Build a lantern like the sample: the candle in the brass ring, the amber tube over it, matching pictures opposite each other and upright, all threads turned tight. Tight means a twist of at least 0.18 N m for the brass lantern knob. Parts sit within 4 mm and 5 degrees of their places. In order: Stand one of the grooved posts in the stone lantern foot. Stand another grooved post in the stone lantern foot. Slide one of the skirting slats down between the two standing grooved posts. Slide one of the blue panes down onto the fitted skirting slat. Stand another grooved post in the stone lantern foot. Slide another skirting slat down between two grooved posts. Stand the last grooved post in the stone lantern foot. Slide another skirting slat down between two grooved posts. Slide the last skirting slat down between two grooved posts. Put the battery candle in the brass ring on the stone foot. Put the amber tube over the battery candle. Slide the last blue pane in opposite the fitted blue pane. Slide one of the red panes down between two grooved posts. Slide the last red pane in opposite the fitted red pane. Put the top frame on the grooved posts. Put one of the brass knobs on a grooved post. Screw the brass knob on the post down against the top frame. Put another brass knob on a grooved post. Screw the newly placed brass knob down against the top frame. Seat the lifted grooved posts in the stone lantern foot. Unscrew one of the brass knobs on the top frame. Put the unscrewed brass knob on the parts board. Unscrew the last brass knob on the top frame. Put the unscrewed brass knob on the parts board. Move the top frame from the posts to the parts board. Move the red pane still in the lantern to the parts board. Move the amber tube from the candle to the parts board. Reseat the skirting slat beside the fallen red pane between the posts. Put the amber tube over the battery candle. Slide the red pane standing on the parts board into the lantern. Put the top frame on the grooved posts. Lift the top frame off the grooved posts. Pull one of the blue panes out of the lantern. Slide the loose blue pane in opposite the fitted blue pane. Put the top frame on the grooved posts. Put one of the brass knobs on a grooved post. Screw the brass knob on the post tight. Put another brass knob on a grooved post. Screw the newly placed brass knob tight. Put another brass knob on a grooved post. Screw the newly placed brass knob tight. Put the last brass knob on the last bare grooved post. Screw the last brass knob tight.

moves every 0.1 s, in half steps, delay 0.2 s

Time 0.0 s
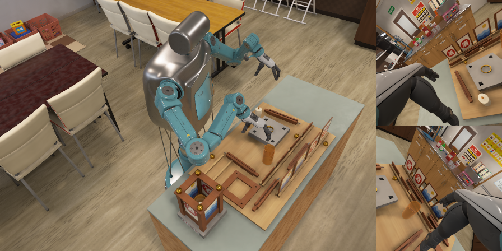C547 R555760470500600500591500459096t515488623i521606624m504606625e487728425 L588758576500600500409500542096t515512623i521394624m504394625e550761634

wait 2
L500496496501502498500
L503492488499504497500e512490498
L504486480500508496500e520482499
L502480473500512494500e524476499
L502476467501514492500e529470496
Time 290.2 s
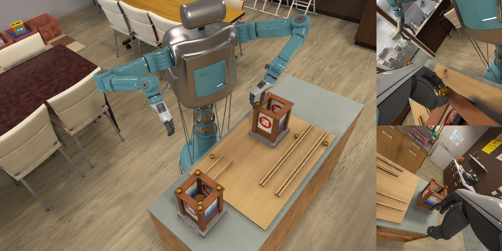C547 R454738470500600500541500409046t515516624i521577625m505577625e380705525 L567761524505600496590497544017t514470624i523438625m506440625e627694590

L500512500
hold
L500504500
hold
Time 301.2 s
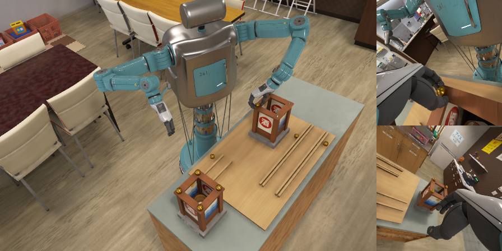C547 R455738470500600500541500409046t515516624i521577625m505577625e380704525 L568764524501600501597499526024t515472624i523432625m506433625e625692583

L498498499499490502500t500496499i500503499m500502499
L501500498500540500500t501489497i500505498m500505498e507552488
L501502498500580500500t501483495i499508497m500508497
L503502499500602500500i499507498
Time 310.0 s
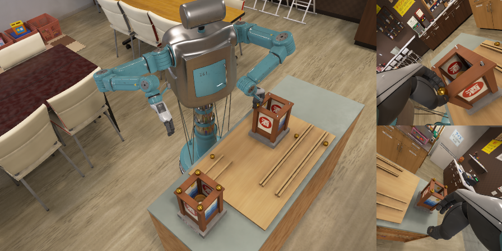C547 R454738470500600500541500409046t515516624i521577625m505577625e380704525 L567763524500600500434500425019t516470624i524436625m506436625e597692550

Lt500489497i499505498m500505498
L500500500500498500500t500496499i500502499m500502499
L500500500500492500500t500501500i500499500m500499500
L500500500500460500500t500501500i500499500m500499500e502500501
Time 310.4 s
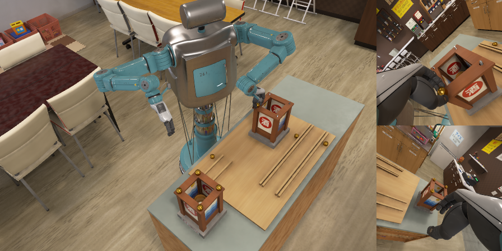C547 R454738470500600500541500409046t515516624i521577625m505577625e380704525 L567763524500600500434500425019t515470624i523436625m506436625e597692550

L500500500500418500500t500502500i500498500m500498500
L503500499500394500500t500502500i500497500m500498500
L503500499500390500500t500505500i500495500m500495500e534516522
L502500501500390500500
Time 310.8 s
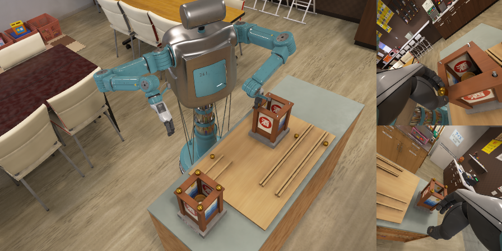C547 R454738470500600500541500409046t515516624i521577625m505577625e380705525 L567763524501600500469500405023t515472624i524434625m506434625e598693550

L499500502500390500500e550502543
L502500501500388500500t500502500
L502498501500388500500e559496564
L502498501499390502500
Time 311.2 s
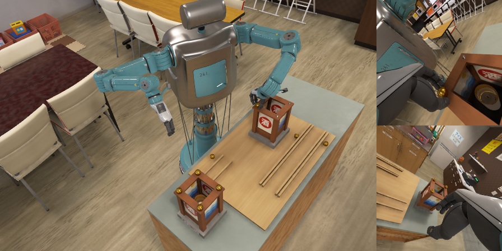C547 R454738470500600500541500409046t515516624i521577625m505577625e380705525 L567764524501600500548500412031t515476624i524430625m506429625e607696557

L501500503499390502500t500499500m500501500e557490580
L501500503500390500500t500497500
L499500502500390500500t500500501e538474584
L499500502500396500500t500496500i500504500m500505500e530480576
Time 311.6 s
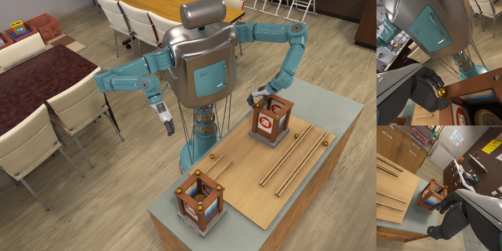C547 R454738470500600500541500409046t515516624i521577625m505577625e380705525 L568763524501600500597500475032t515476624i524430625m506430625e619695572

L500498500500402500500t500496500
L498498499499424502500t500495500m500505500
Lt500496500i500504500m500503500
L498500499500512500500i500501500m500501500e505526498
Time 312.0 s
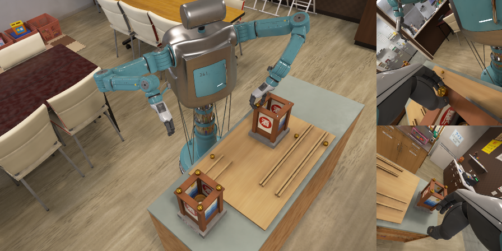C547 R454738470500600500541500409046t515516624i521577625m505577625e380704525 L568763524501600501588499547024t515473624i524433625m506434625e626689587

L501500498500558500500t501493498i500503500m500503499e508564480
L503500499500590500500t501492497i499503499m500504498
L500500500500606500500t501491497
L498500499500610500500t500491497i499505498m500505498e464520417
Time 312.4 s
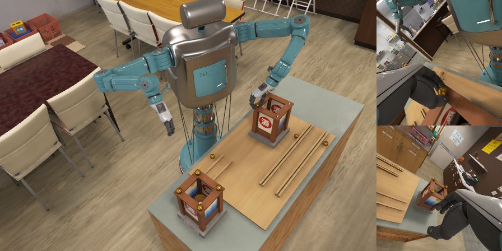C547 R454738470500600500541500409046t515516624i521577625m505577625e380704525 L568763524501600501595499530020t516470624i524435625m506436625e627693588

L498500499500612500500t499490497m500505498
L498500499500612500500t499488497i499506499m500506498e444506412
L498500499500612500500t499487496i499507498
L498500499501612498500e438492428
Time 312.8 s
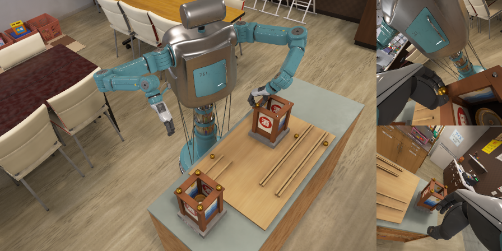C547 R454738470500600500541500409046t515516624i521577625m505577625e380704525 L567763524500600500588500452018t516469623i523435625m506436625e620700572

L500500500501612498500t500486496i499508498m500508497e440484440
L500500500499612497500i499507498
L500500500499612497500e453484462
L500500500498612499500
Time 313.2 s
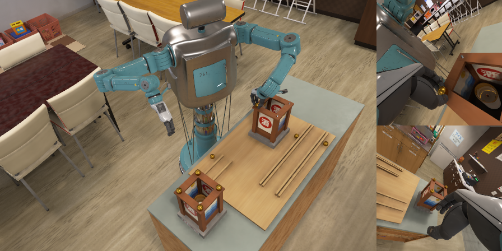C547 R454738470500600500541500409046t515516624i521577625m505577625e380704525 L567763524500600500524500403018t516469624i524436625m506436625e608699557

L500500500500610500500t500487496e463464479
L500498500500596500500t500493498i500504499m500504499
L500500500501554498500t500498500i500501500m500501500e488474497
L500500500500502500500t500501500i500499500m500499500
